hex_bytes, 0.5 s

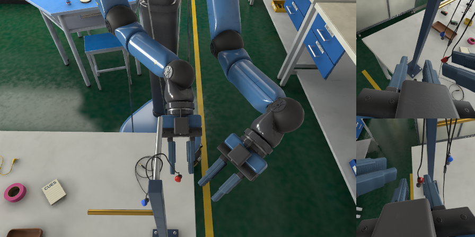R 15 495 234, 3 51 -86, -100 0 -4, 31. L 78 494 187, -68 50 -53, -61 0 79, 32. Base. Camera 786, 1 79 61, 100 -1 0

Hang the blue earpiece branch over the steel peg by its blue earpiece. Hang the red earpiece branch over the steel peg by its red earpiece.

5B381D4178008008004005C794143E800800800420800800800
